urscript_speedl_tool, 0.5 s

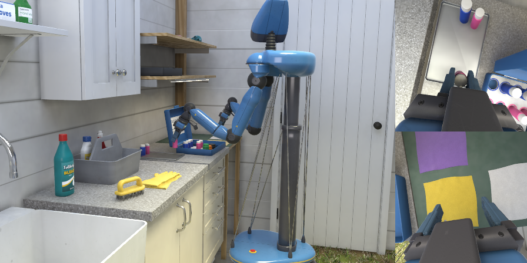R 174 426 3301, -42 90 11, 26 0 96, 94. L -143 426 2680, -43 90 10, 21 0 98, 30. Base. Camera 538, 0 14 99, 100 -1 0

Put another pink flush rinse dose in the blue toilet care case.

speedl(in_tool([0.000, 0.000, 0.000, 0.00, 0.00, 0.00]), a=5) # right
rq_move(0) # right
speedl(in_tool([-0.118, 0.122, -0.065, 0.00, 0.00, 0.00]), a=5) # left
rq_move(191) # left
set_base([0.000, 0.000, 0.000])
